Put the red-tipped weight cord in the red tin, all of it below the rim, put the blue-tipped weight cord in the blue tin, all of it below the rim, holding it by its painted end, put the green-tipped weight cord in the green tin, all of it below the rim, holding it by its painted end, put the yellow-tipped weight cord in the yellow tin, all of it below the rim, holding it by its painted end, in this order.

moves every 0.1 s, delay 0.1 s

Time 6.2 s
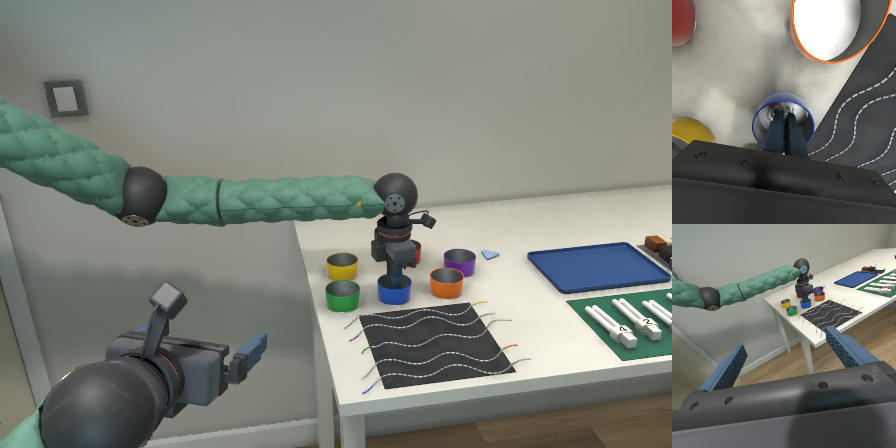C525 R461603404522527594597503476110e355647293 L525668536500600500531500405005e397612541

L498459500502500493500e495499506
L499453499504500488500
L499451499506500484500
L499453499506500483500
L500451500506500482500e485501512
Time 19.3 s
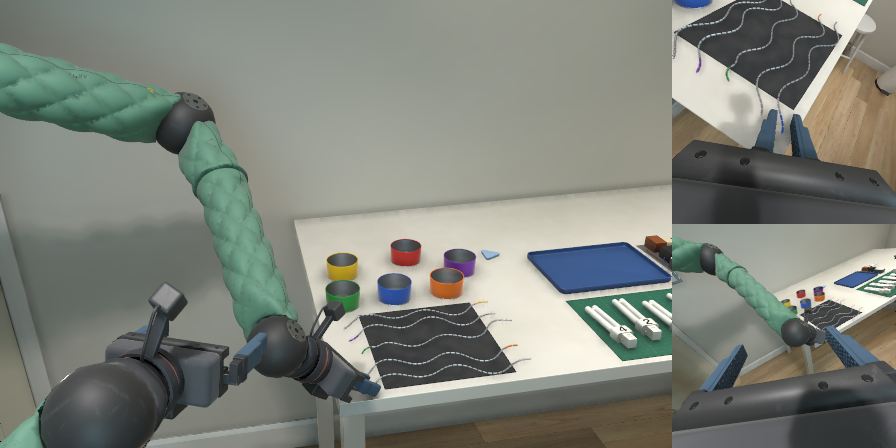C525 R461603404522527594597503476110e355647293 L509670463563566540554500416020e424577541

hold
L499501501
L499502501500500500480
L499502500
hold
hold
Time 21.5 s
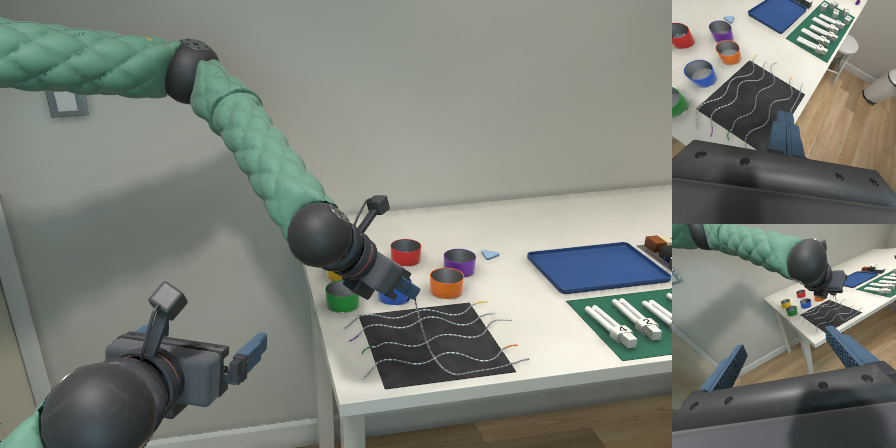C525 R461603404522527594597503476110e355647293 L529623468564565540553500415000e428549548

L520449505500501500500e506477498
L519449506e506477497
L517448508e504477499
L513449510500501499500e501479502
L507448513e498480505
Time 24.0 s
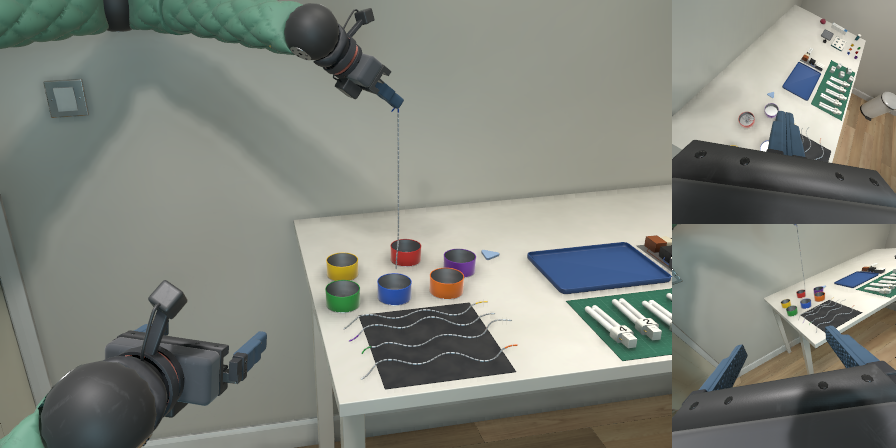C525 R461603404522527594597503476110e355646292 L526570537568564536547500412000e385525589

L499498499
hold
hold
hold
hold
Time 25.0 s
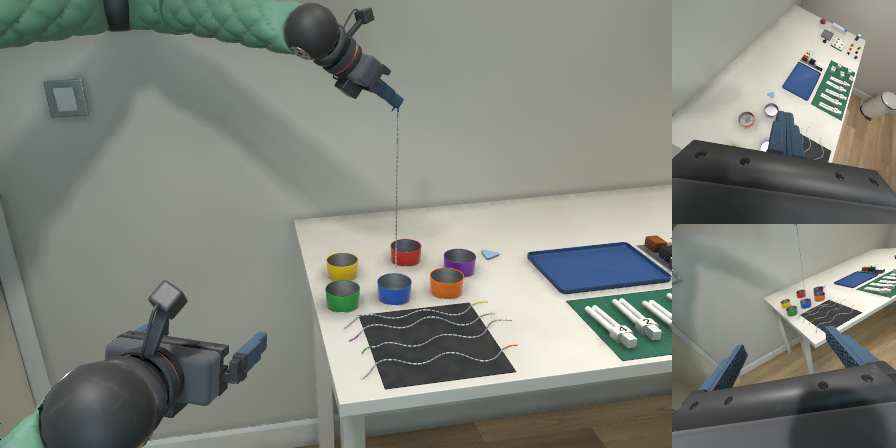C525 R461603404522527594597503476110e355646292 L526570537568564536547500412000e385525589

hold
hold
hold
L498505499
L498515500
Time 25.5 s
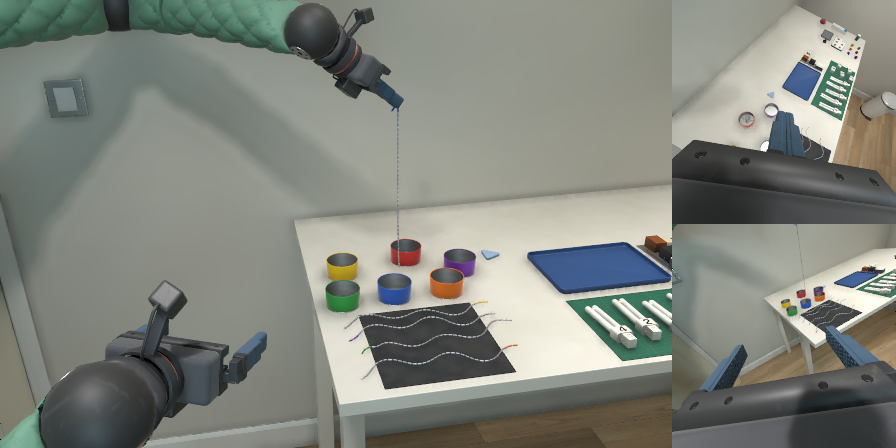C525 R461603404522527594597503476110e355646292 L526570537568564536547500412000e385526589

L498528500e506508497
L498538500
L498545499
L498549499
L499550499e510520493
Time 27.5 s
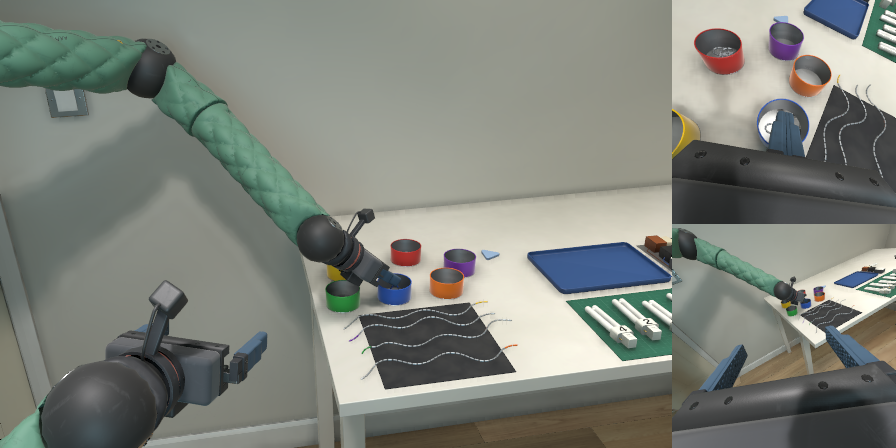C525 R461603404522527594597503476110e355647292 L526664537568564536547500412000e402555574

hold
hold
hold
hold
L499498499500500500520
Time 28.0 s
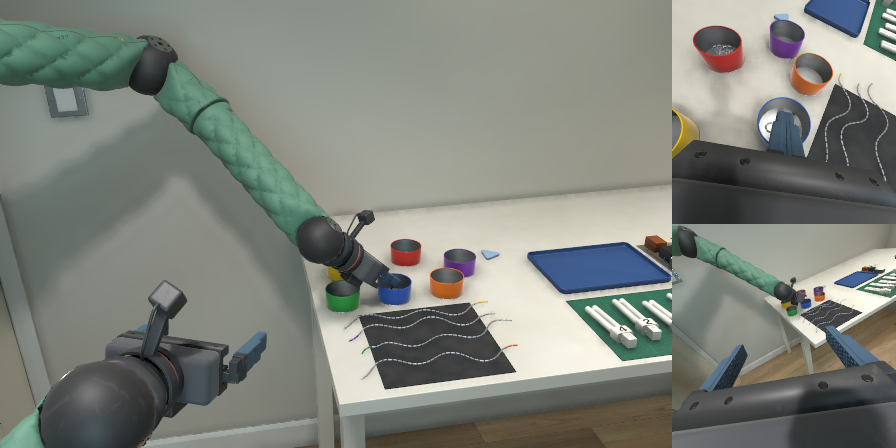C525 R461603404522527594597503476110e355647292 L526664537568564536547500412000e402555574

hold
hold
hold
L499495499
L499490499
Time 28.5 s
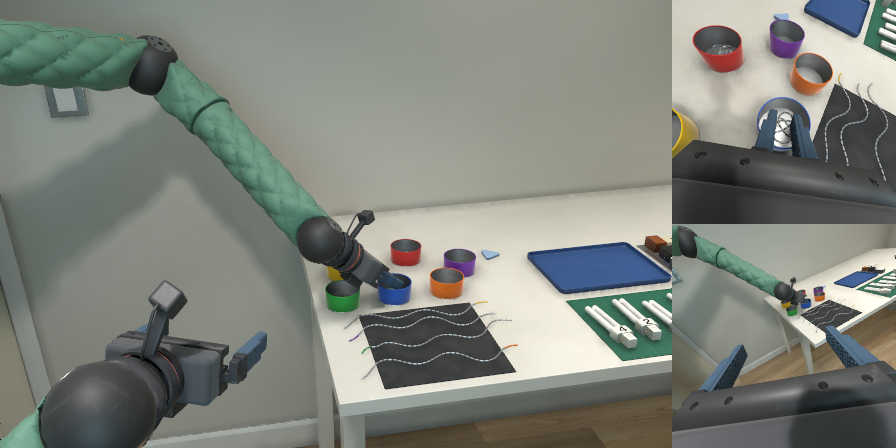C525 R461603404522527594597503476110e355647292 L526663537568564536547500412020e402555574

L498484496
L496480491500501500500
L494479482e504492499
L491482471500502501500e509494495
L488489462500503501500e511500492
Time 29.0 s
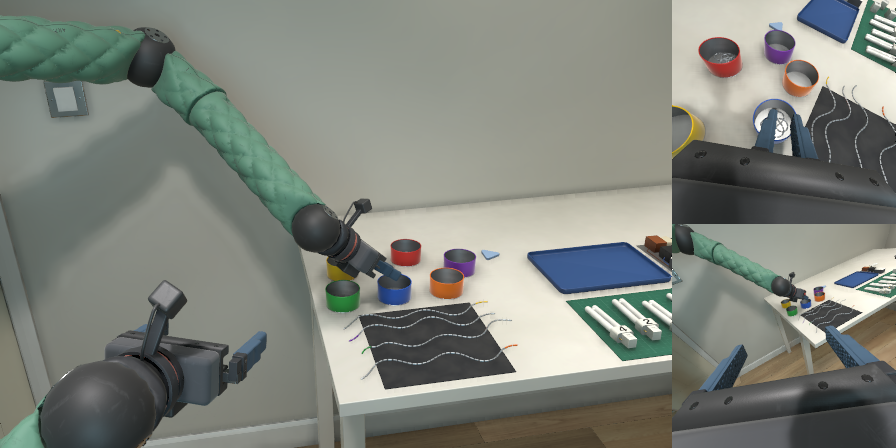C525 R461603404522527594597503476110e355647292 L523654530568565535546500411020e401550576

L485497455500503501500e511507490
L485504454500503500500e514509487
L485509456500503500500e522502482
L486514458500503501500e533489475
L487516460500503501500e542480467
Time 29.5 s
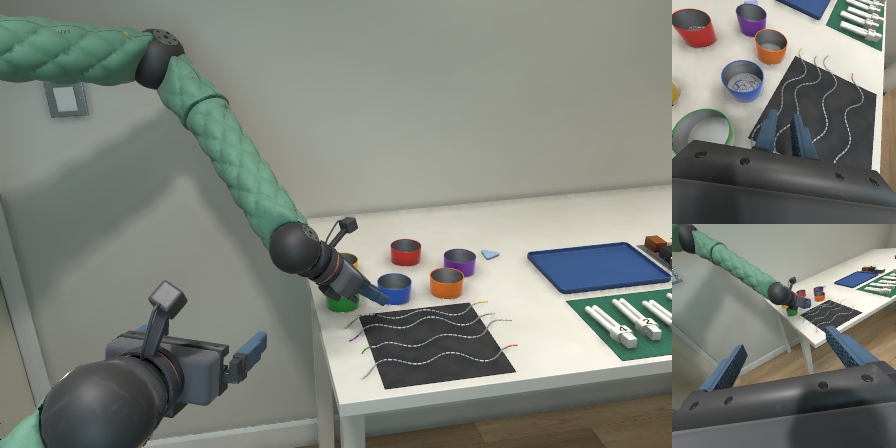C525 R461603404522527594597503476110e355647293 L515658506569565530540500408020e410550568

L488517464500503501500e541480465
L489515470e535485467
L491512478500502500500e527492472
L494508485e518496480
L496503492e511500487
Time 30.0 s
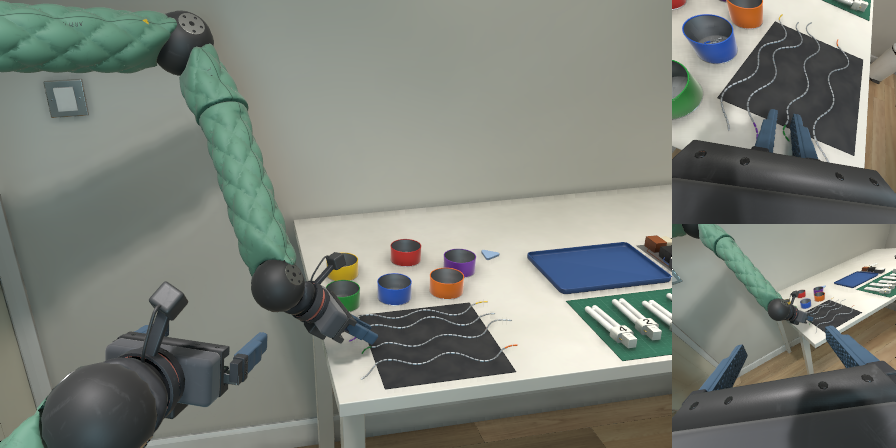C525 R461603404522527594597503476110e355646292 L510666492571565527536500407020e425542554

L498500497e506500493
Le504502495
hold
hold
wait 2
L499499501
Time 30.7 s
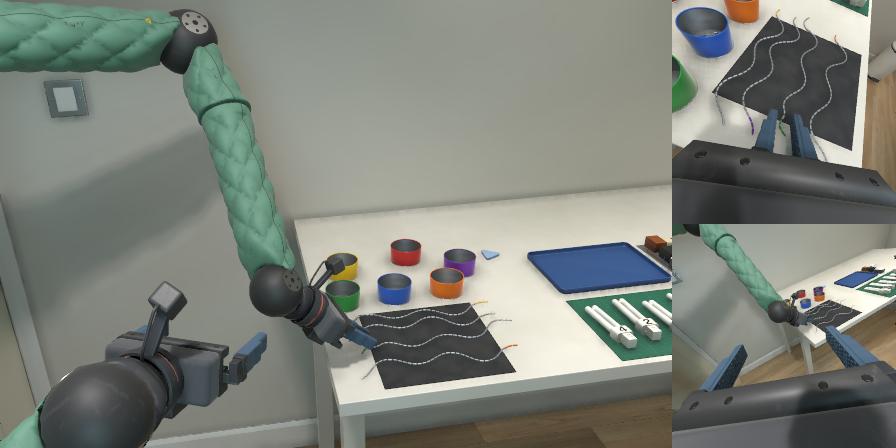C525 R461603404522527594597503476110e355647292 L510667491570566527536500407020e426541553

hold
hold
hold
L499500500e505500494
L498502500e508499490
L498503500e509497489
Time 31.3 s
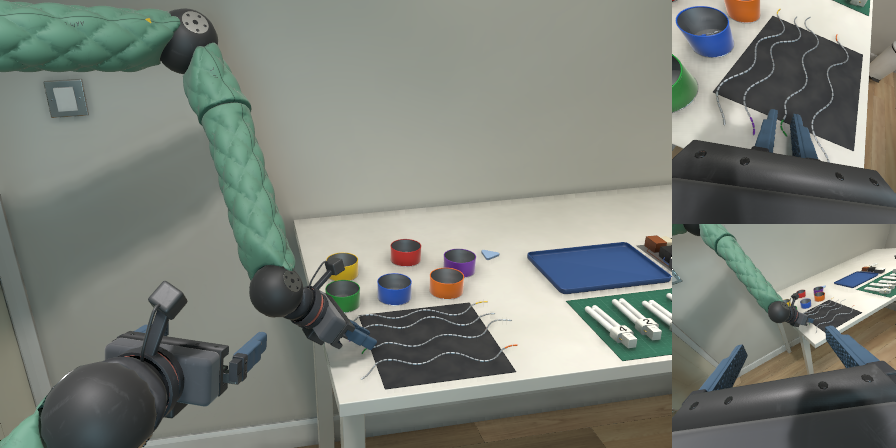C525 R461603404522527594597503476110e355647292 L510668491570566527536500407020e427540552

L499503500e509498489
L499504501e509498489
L499504500e508498490
L499504499e508501489
L499498500e502503497
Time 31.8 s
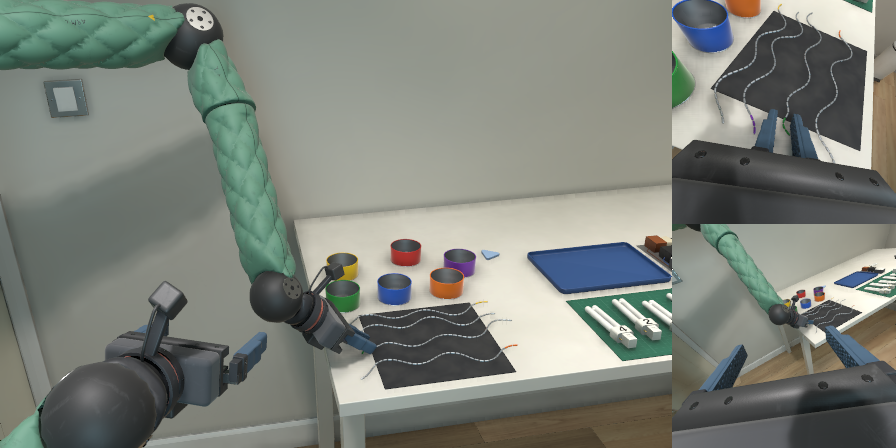C525 R461603404522527594597503476110e355646292 L510670492571565528536500407020e430538548

hold
hold
R499498500
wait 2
L498500499
L499502499500500500480e504503494
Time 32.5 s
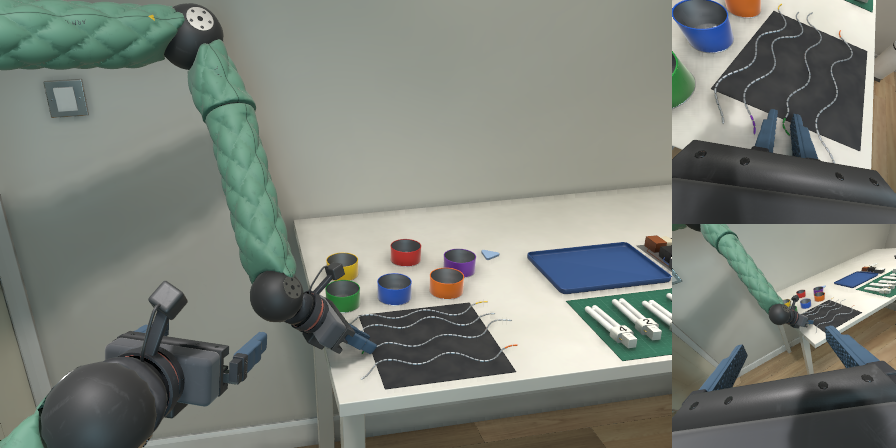C525 R461603404522527594597503476110e355647292 L510670492570566527536500407020e430538549

Le505502493
hold
L499502500
hold
hold
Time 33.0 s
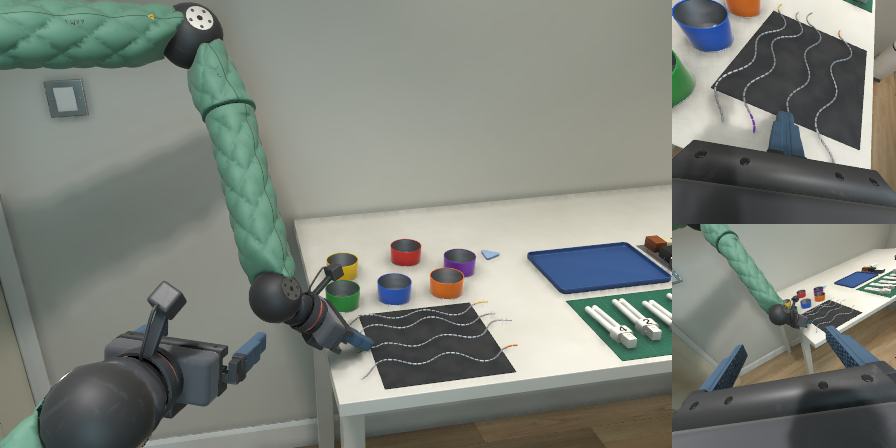C525 R461603404522527594597503476110e355647293 L510670491571565528536500407000e430538548

L500494501e496506504
L500484500e489507513
L499467500e479505525
L498454500e474503530
L499444501e479492524
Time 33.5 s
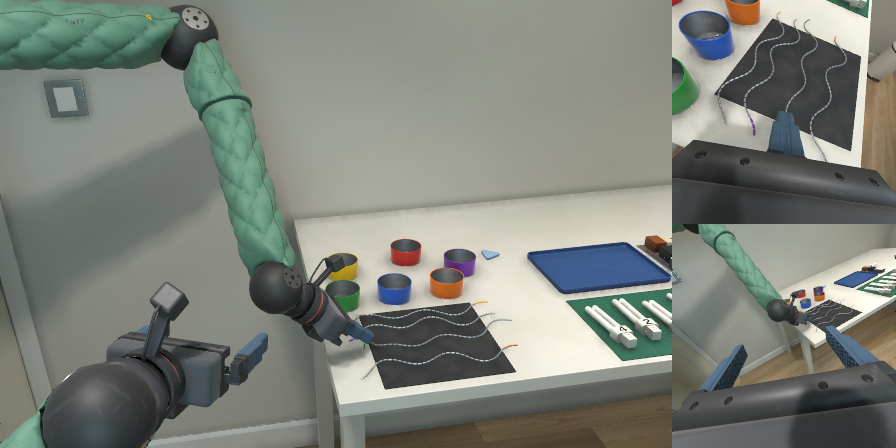C525 R462603404522527594597503476110e355647292 L510661491570566528536500407000e422539559

L500443500500499500500e489478514
L501444499500499501500e494470509
R500500498e505501502 L501444499500498501500e494470507
Re503498502 L501445500499498501500e494471506
R499498499 L501443500499498501500e493470506
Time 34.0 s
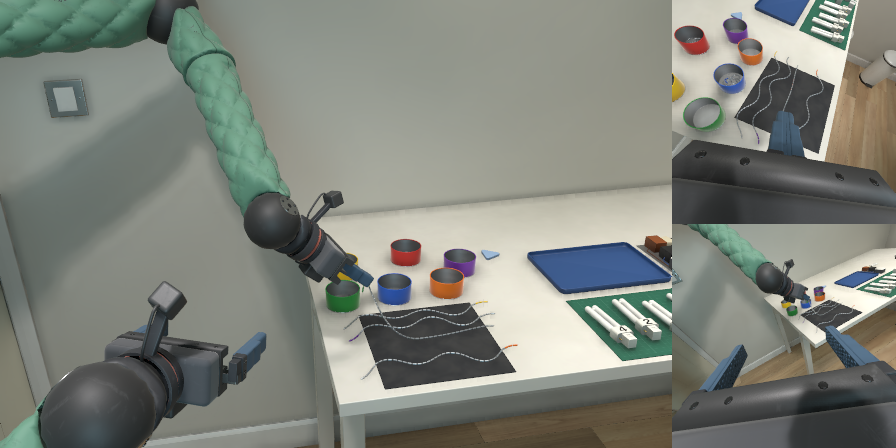C525 R461602404522527594597503476110e355647292 L510630492569567529538500408000e415523567

L499444500500498501500e494473504
L499443499e494472503
L499445501500498501500e493473503
L499445502e491475504
L498445506500498501500e488476506
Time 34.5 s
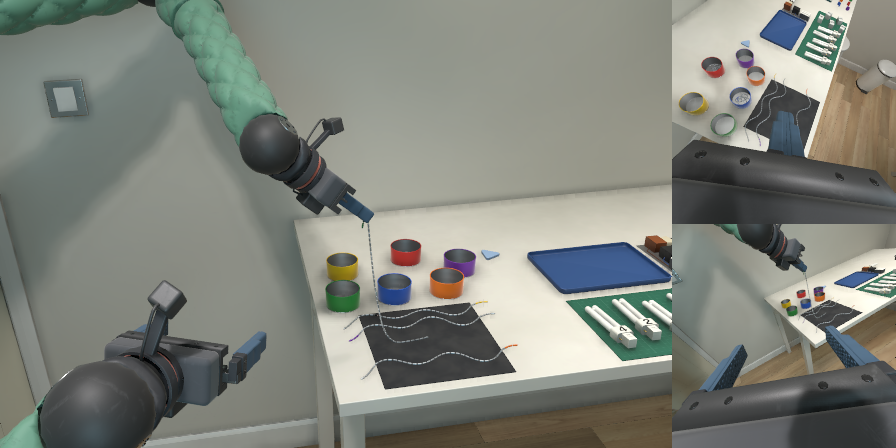C525 R461603404522527594597503476110e355647293 L510600492567568530541500409000e409507571

L496445511500498501500e485476507
L494449517500498500500e481479510
L493453522500498500500e478483512
L491468528499498501500e477492514
L489483532499498501500e476501516
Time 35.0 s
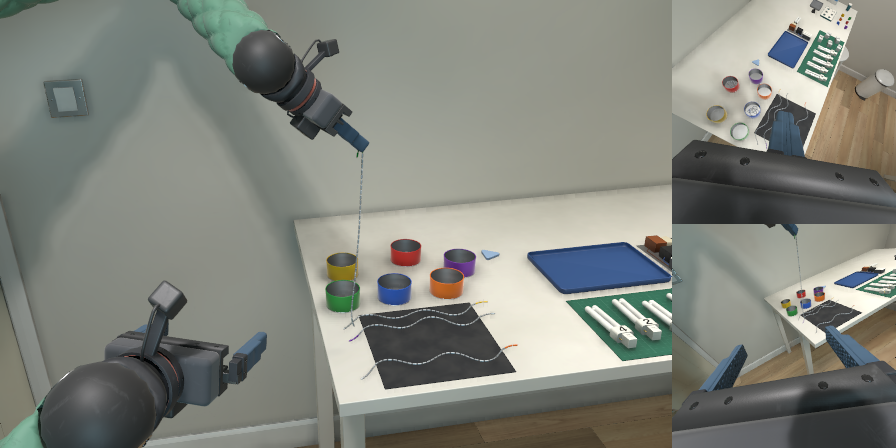C525 R461603404522527594597503476110e355647293 L508574501565569532544500410000e395497579

L489492535500498501500e476505516
L489497537500498501500e476507515
L489498535500498501500e477507514
L489498531500498500500e479506512
L490498525500498500500
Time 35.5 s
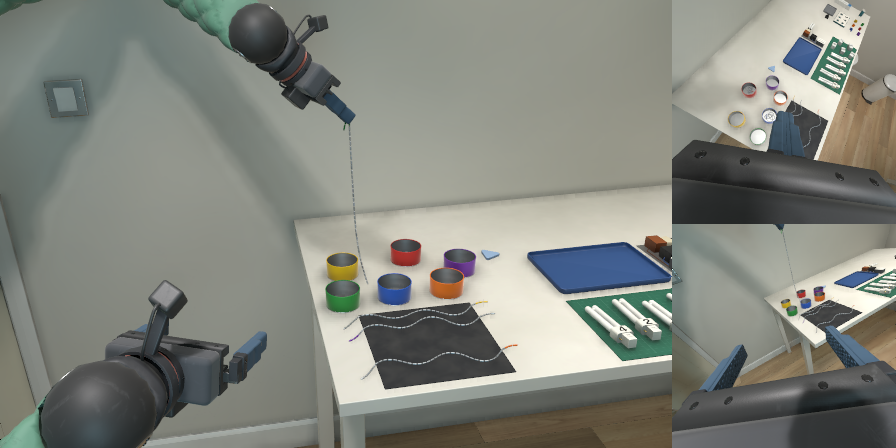C525 R461603404522527594597503476110e355647293 L503571521562571533547500412000e380500589

L492498522
L494498516
L495498512
L497498506
hold
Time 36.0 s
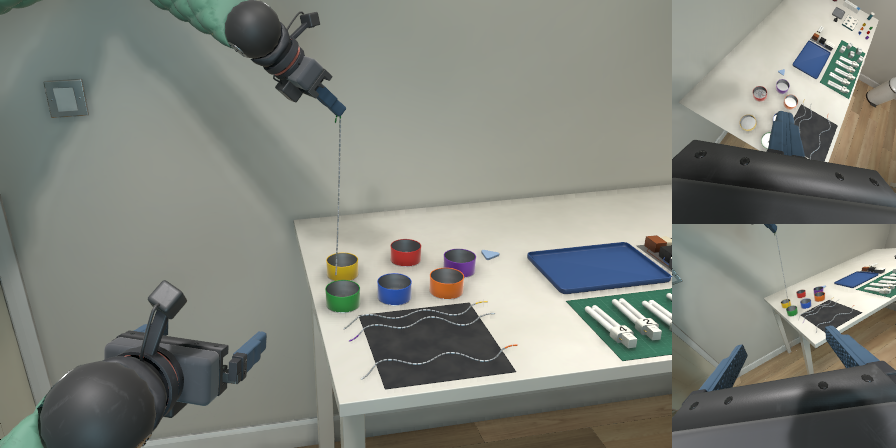C525 R461603404522527594597503476110e355647292 L500571531562571534548500413000e372503593

L499498499
L499498499
hold
hold
hold
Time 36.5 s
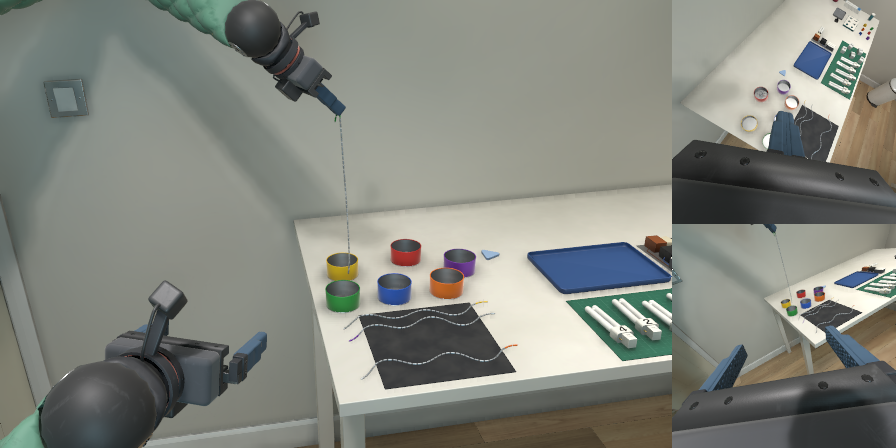C525 R461603404522527594597503476110e355647292 L500571532562571534549500413000e372503593

hold
L499498498
L499498497
hold
hold
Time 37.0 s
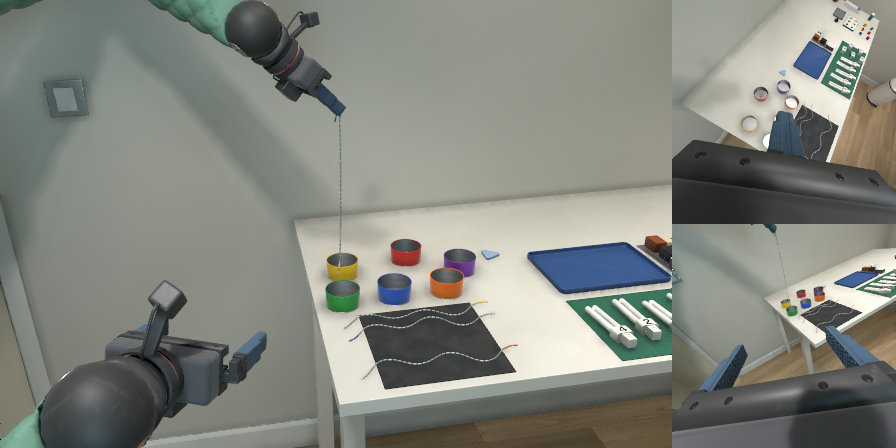C525 R461603404522527594597503476110e355647292 L500571531562571534548500413000e372503593

hold
hold
hold
hold
L499505499
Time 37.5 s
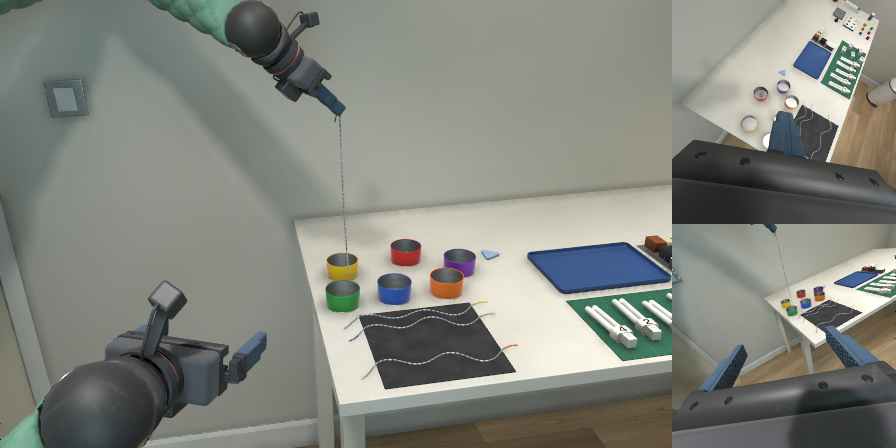C525 R461603404522527594597503476110e355647292 L500571531562571534548500413000e372503593

L498514499e508501497
L498527499
L499538499
L499546499e516515496
L498549499e517515495
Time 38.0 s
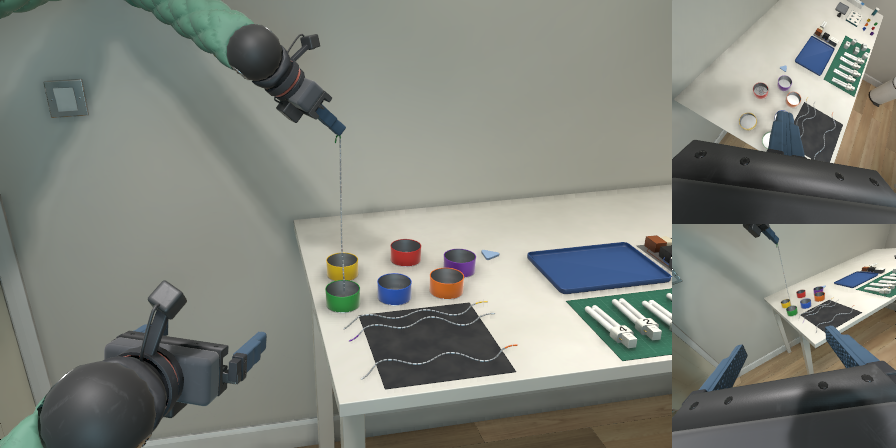C525 R461603404522527594597503476110e355647293 L500586532562571534549500413000e376508592

L498550498e520518493
L498550498e520519493
L499550499e521519492
L499549499e521521491
L499549498e520523491
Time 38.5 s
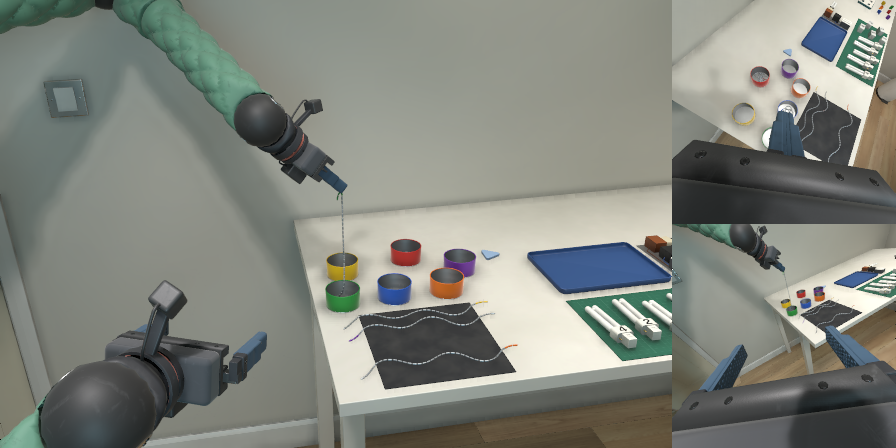C525 R461603404522527594597503476110e355647292 L500614532562571534549500413000e385517589

Re505501502 L498549499e520523490
L498549499e521523490
Re503498502 L498549499e521524488
L498550499e521526487
L499547499500500500500e519528487
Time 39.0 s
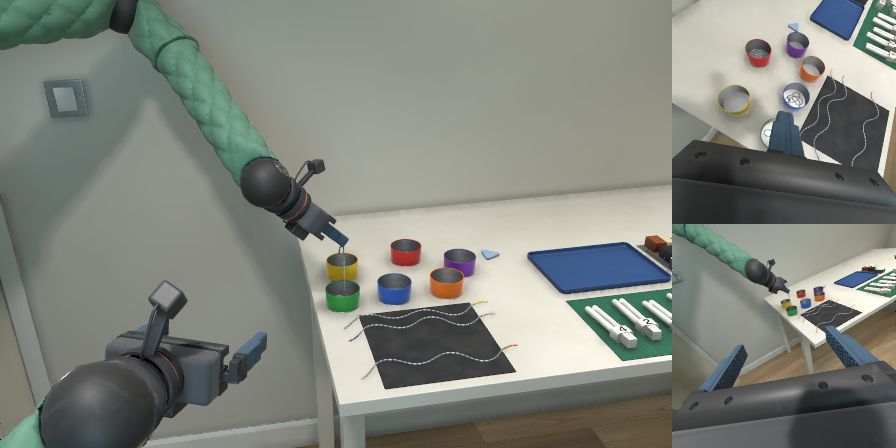C525 R461603404522527594597503476110e355647292 L500643532562571534549500413000e394530584

L499542498e510535491
L499537498e505536493
L498525499e506524493
L499514499e507511494
L500504499
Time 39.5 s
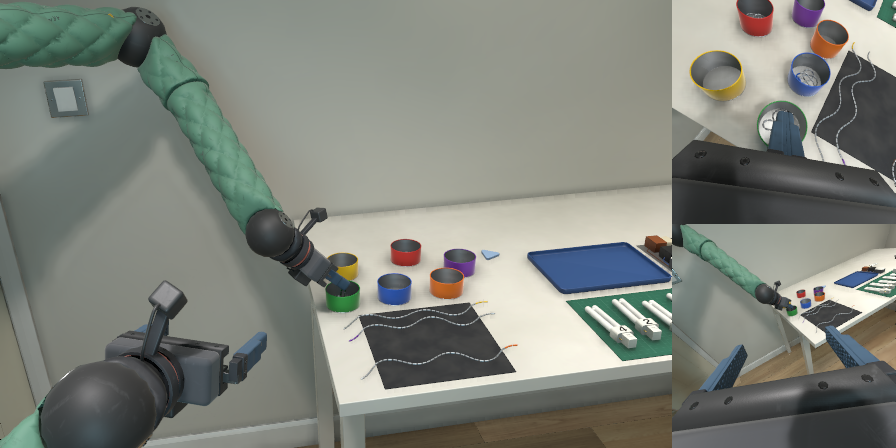C525 R461603404522527594597503476110e355647292 L499663532561571534549500413000e396543581

hold
hold
hold
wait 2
L499498500
hold
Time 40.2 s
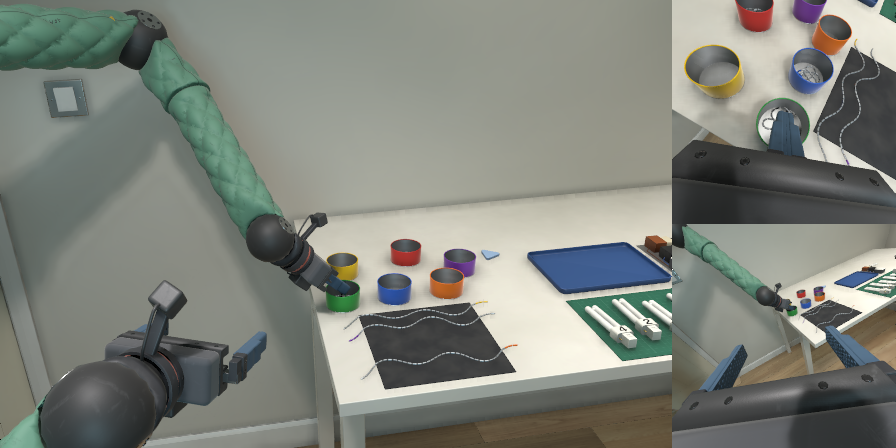C525 R461603404522527594597503476110e355647292 L500664532562571534549500413000e396543581

hold
hold
L499498499500500500520
hold
hold
hold
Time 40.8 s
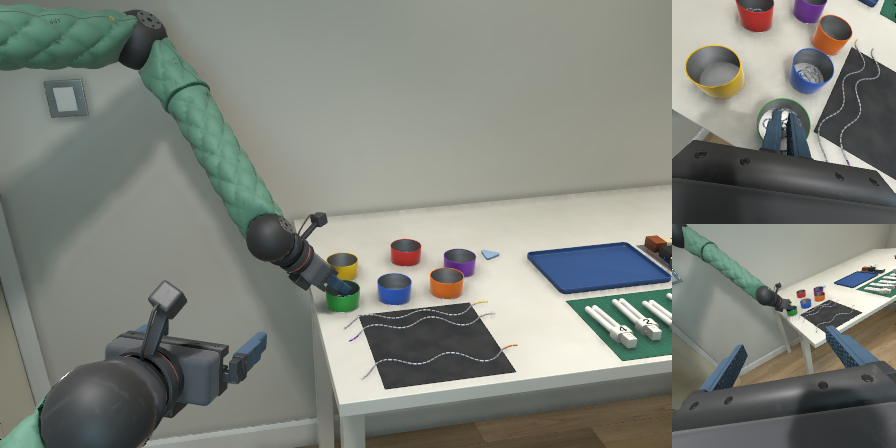C525 R461603404522527594597503476110e355647292 L500664532562571534549500413020e396543581

L499495499
L499490499
L502484499
L508479499
L518478499501500499500e512493493
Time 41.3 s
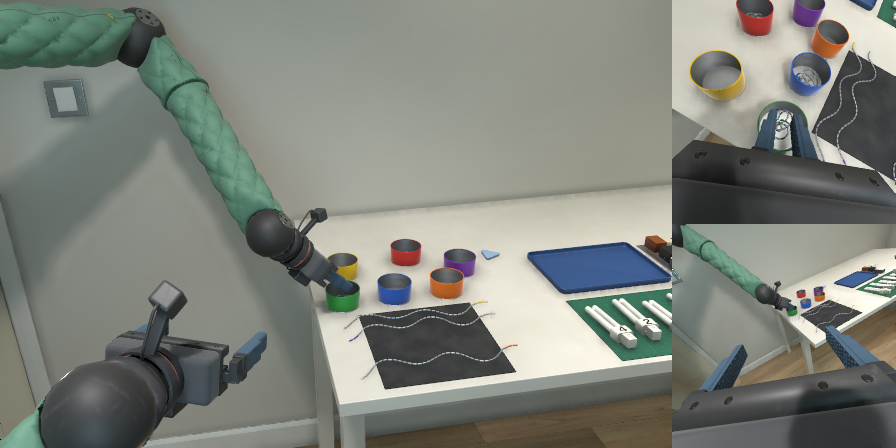C525 R461603404522527594597503476110e355647292 L500659532561571534549500413020e395541582

L530482498501500498500e519494488
L540489498501500498500e526499482
L547495498502500497500e532504476
L551498497502501497500e535508472
L551498497502501497500e532509472
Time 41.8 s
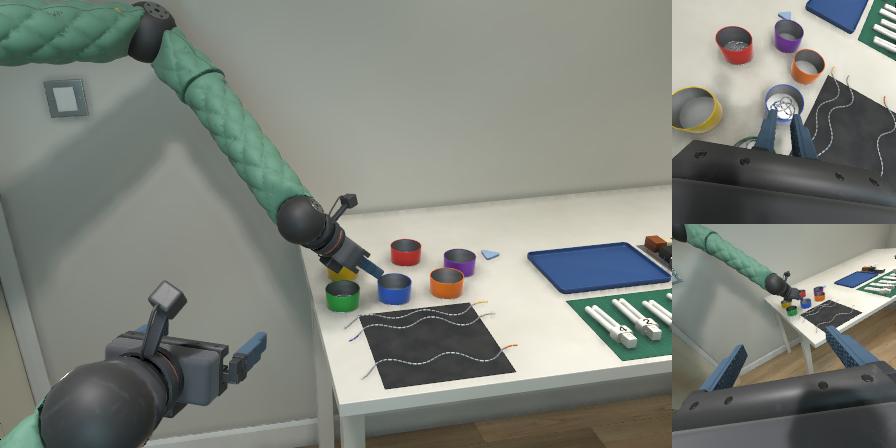C525 R461603404522527594597503476110e355647292 L521654531564568536548500412020e408540572

L550497498501500497500e532510470
L550497498501500497500e533511467
L550498497502500497500e533513464
L550500497502501497500e534516461
L546505497502501497500e528520462
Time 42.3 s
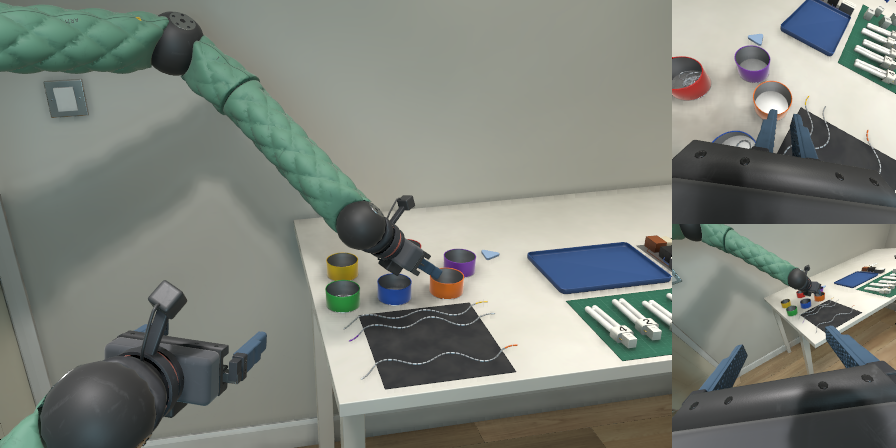C525 R461603404522527594597503476110e355647292 L550654530568564537548500412020e423545556

L540511498502500497500e528525459
L530517499
L520520499501500498500
L512519499
L506515499
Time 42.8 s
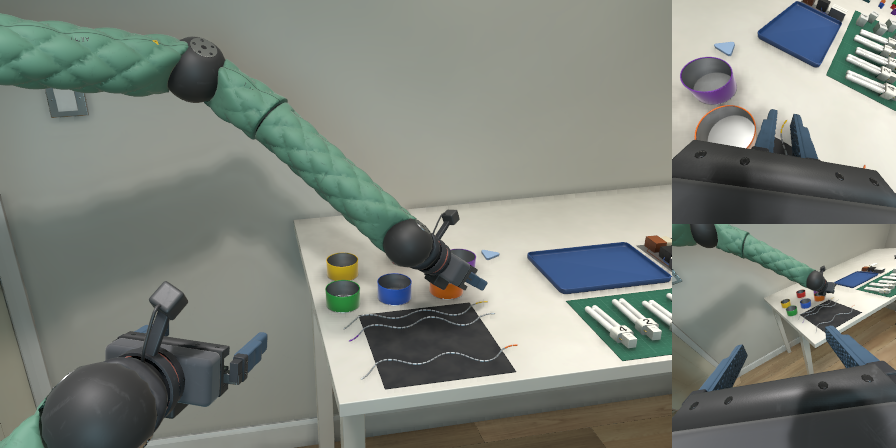C525 R461603404522527594597503476110e355647292 L568663529570561538548500412020e432556541

L502508500
hold
L499499500
hold
hold
hold
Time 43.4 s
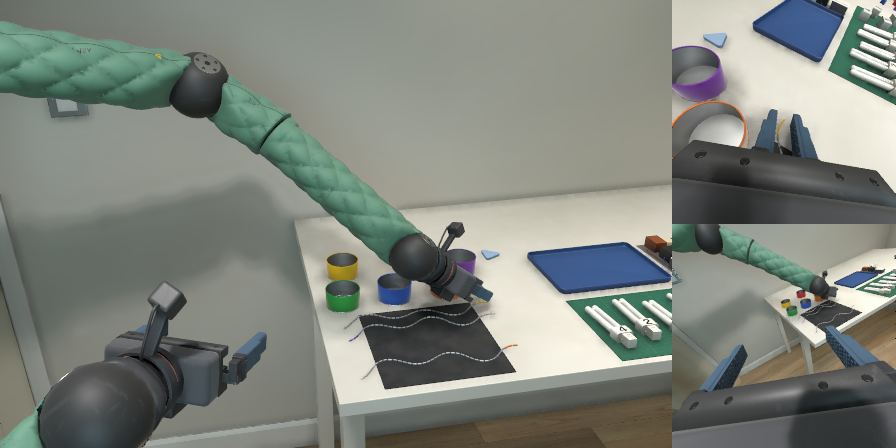C525 R461603404522527594597503476110e355647292 L570667529570560538548500412020e432558539

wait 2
L498498501
hold
L498498500
hold
L498499500
L498501500
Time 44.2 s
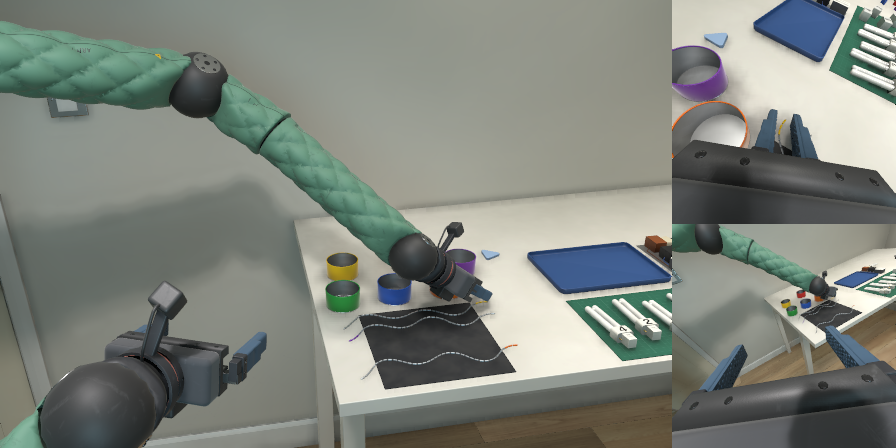C525 R461603404522527594597503476110e355647292 L569667529570560538548500412020e432558539

L498503500
L497503500
L497504500
L498504500
L499504499
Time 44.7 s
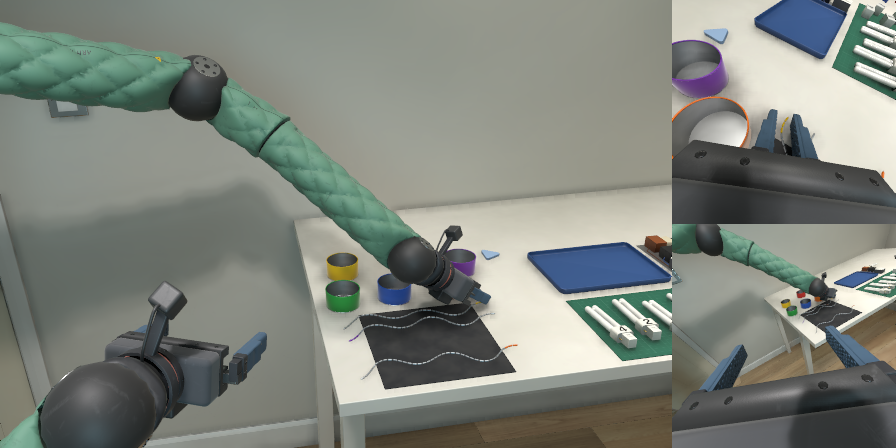C525 R461603404522527594597503476110e355647292 L569669529570560538548500412020e432560539

L499498499
hold
hold
hold
L499498501
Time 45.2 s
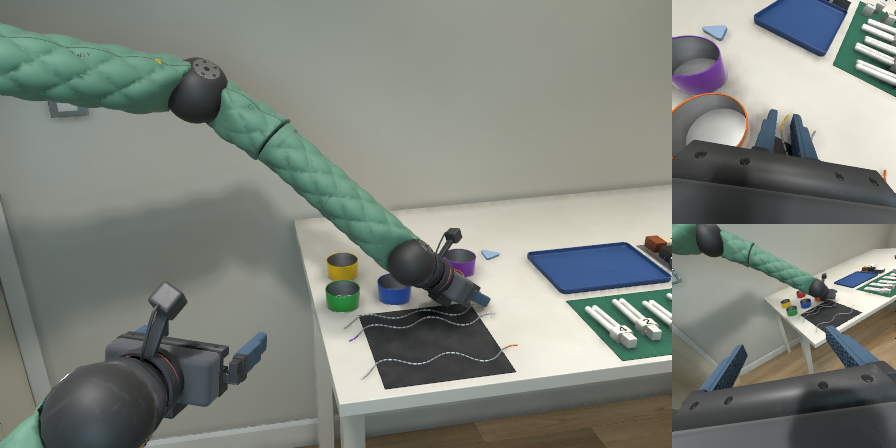C525 R461603404522527594597503476110e355647292 L569670529570560538548500412020e432561538

hold
hold
L499499500
L499501500500500500480
L499502500
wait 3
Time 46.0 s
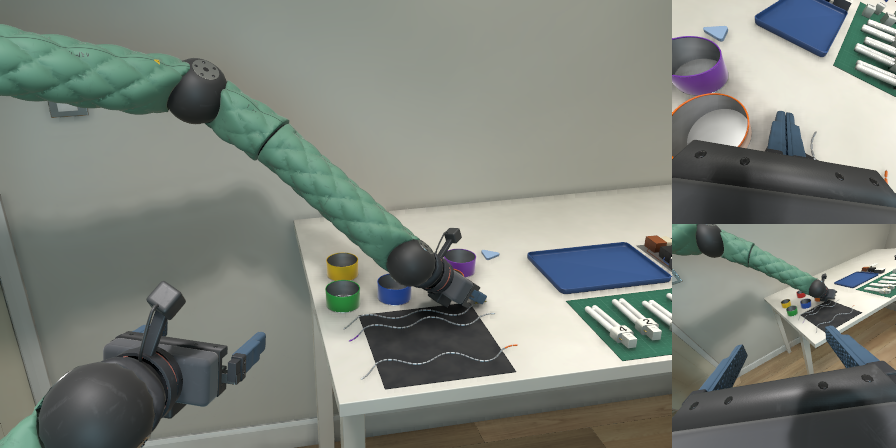C525 R461603404522527594597503476110e355647292 L568670529570560538548500412000e432561538

hold
L498495499
L495485498
L489468497
L482455495e493472521
L479449494500499500500e493467520
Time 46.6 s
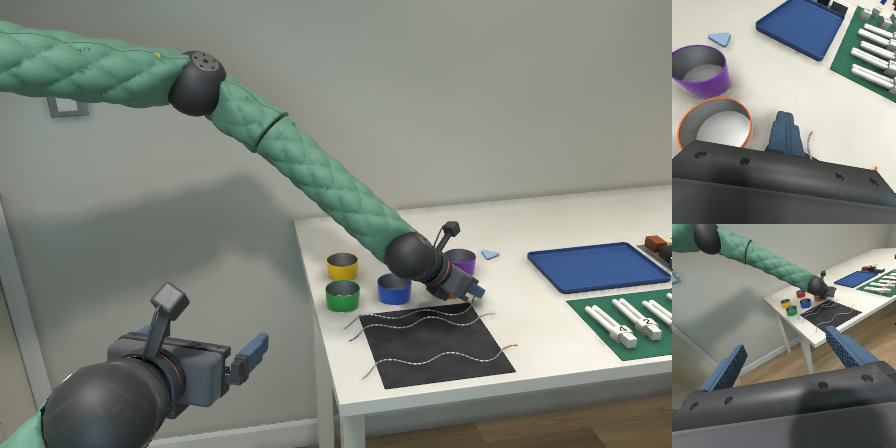C525 R462603404522527594597503476110e355647292 L566662528570560538548500412000e429552547

L478447493500497500500e494469517
L479448492500496501500e494472514
L479448492499495501500e492474514
L480449493499494501500e492475512
L479449493500494501500e494475509
